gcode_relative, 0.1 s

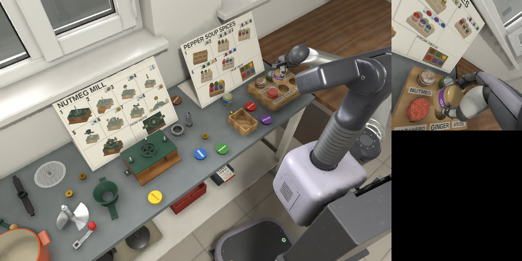R 569 -289 155, 0 0 -100, 93 -36 0, 40, tips 12 13 105, 20 66 105, 5 65 105, -9 36 46. Base. Camera -172 446 1019, 55 -25 -79, -41 -91 0

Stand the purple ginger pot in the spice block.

G91 G1 X-1.1 Y-9.6 Z-13.1 A0.1 B0.0 C-0.8 S25.1
